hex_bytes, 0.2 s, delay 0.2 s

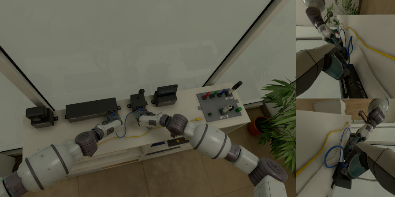R 87 1004 398, -30 58 76, -94 -6 -33, 0, tips 23 43 152, 24 72 155, 9 55 79. L -69 1002 359, -12 59 80, -99 3 -17, 0, tips 23 -44 153, 25 -73 155, 9 -56 78. Camera 1054, 12 90 43, 99 -13 0

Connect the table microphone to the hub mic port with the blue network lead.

81980C7DE800800800FFF80080080080080080080080080080D8007E0800800800FEC800800800800800800800800800
